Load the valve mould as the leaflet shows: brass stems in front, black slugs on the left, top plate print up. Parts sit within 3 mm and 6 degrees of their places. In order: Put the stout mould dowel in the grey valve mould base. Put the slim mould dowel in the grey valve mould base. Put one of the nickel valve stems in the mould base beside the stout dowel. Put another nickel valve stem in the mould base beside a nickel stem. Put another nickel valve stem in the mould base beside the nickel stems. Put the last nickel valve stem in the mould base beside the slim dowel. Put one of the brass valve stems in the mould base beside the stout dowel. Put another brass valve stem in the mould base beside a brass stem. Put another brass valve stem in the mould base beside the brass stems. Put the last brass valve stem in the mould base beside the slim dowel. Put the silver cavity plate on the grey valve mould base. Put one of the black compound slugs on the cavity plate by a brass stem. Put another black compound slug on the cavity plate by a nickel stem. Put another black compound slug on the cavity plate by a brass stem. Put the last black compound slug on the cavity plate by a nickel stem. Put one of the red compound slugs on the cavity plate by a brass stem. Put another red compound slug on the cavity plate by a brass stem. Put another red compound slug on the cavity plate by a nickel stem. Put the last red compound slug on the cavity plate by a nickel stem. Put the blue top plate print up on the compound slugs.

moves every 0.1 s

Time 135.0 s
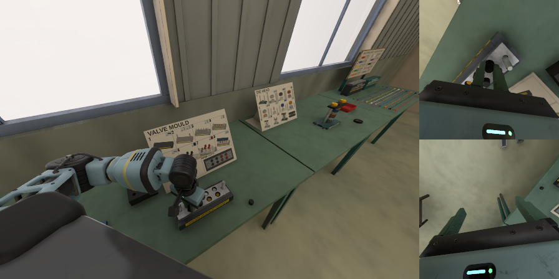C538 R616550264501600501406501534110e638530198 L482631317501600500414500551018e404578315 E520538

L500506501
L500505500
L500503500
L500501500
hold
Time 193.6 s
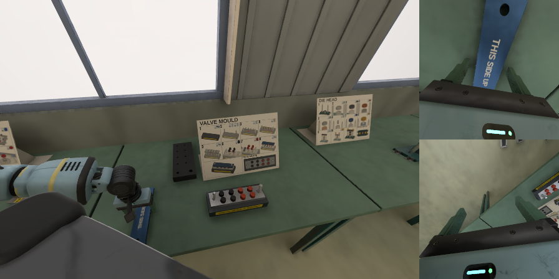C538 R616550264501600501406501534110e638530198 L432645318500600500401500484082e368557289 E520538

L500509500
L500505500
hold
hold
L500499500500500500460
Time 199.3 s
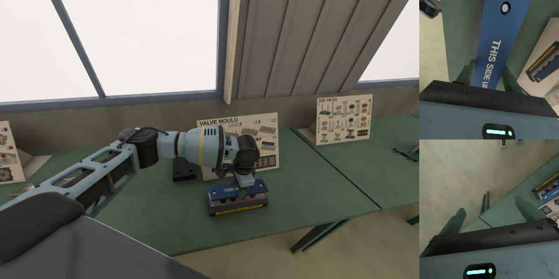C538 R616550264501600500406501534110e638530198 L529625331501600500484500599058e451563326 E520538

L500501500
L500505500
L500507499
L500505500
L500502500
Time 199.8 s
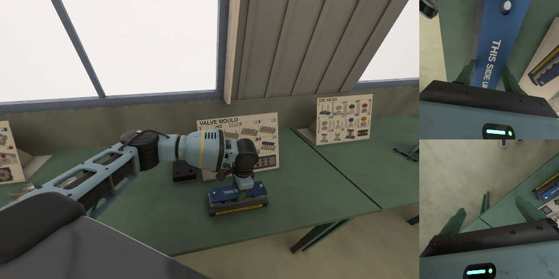C538 R616550264501600500406501534110e638530197 L529629331501600500484500599058e451565326 E520538

L499504500500500500513
hold
L499500499
hold
hold
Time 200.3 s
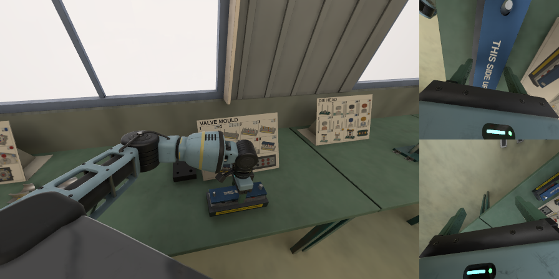C538 R616550264501600500406501534110e638530198 L529630331501600500484500599071e451566326 E520538

hold
L500500500
hold
hold
L500491500
L500481499
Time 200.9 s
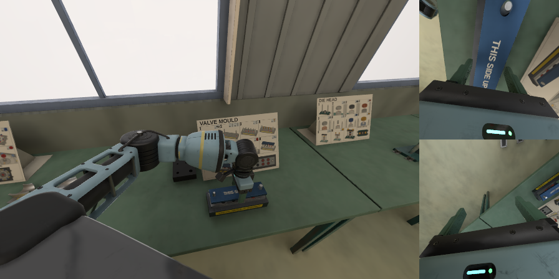C538 R616550264501600500406501534110e638530198 L529627331501600500484500599071e451565326 E520538

L501468494e499481504
L503459487500500500506
L504455482
L504457479500500500504
L504460480
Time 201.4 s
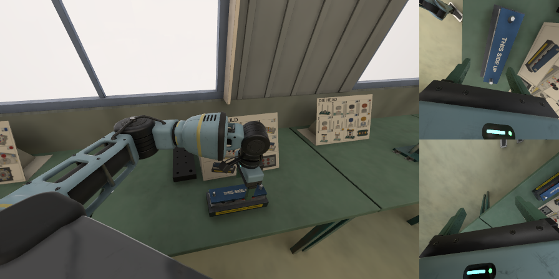C538 R616550264501600500406501534110e638530198 L530606323502600500484500599080e452555327 E520538

L503465482
L502475487
L501485492
L501493497
hold
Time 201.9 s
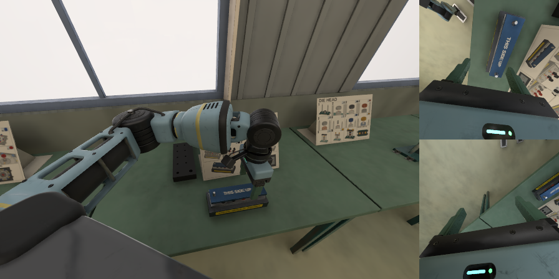C538 R616550264501600500406501534110e638530198 L531596318501600500484500599080e454550327 E520538

hold
hold
hold
hold
hold
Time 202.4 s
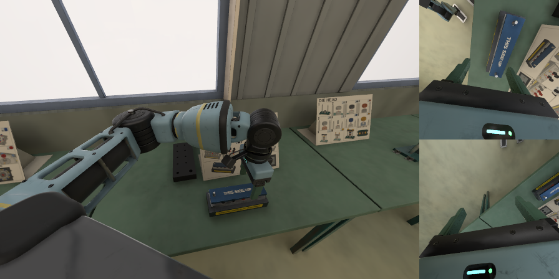C538 R616550264501600501406501534110e638530198 L531596318501600500484500599080e454550327 E520538

hold
hold
hold
hold
hold
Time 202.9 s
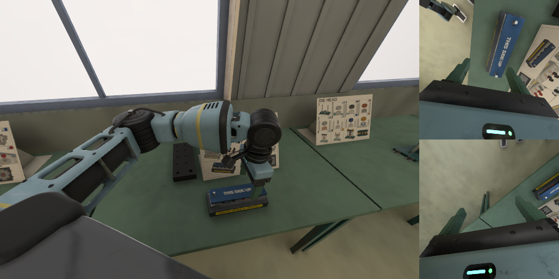C538 R616550264501600501406501534110e638530198 L531596318501600500484500599080e454550327 E520538

done
